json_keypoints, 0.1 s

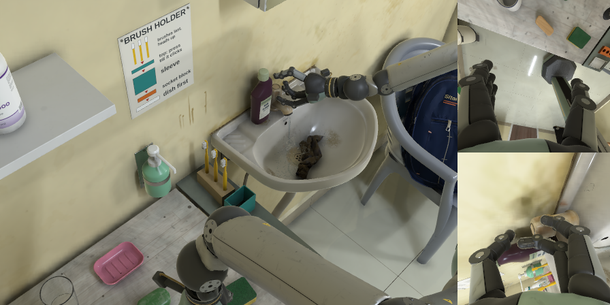R 719 -370 188, 93 16 -32, -32 -4 -95, 8, tips 0 -42 145, 23 20 146, 0 -16 121, -23 24 146. L 458 445 339, 0 0 -100, 0 -100 0, 126, tips 0 76 145, 23 -74 147, 0 -74 147, -23 -74 147. Base. Camera 233 755 1259, 34 -57 -75, -85 -53 1
{"right": {"points": [607.0, -388.7, 226.7, 723.5, -369.4, 201.0, 714.4, -370.6, 174.4], "thumb": [0.0, -42.0, 144.7], "index": [23.0, 19.6, 145.5], "middle": [0.0, -16.2, 120.9], "ring": [-23.0, 23.7, 146.3]}, "left": {"points": [458.2, 445.2, 459.5, 458.1, 372.1, 339.5, 458.1, 518.2, 339.4], "thumb": [0.0, 75.7, 144.9], "index": [23.0, -74.1, 146.5], "middle": [0.0, -74.1, 146.5], "ring": [-23.0, -74.1, 146.5]}, "base": [0.0, 0.0, 0.000]}

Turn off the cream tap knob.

{"right": {"points": [614.9, -386.0, 225.0, 732.1, -367.0, 202.4, 723.5, -368.2, 175.1], "thumb": [0.0, -42.4, 144.7], "index": [23.0, 32.5, 147.0], "middle": [0.0, -16.2, 121.5], "ring": [-23.0, 22.2, 146.8]}, "left": {"points": [459.9, 445.5, 458.6, 459.8, 372.4, 338.7, 459.8, 518.5, 338.6]}}
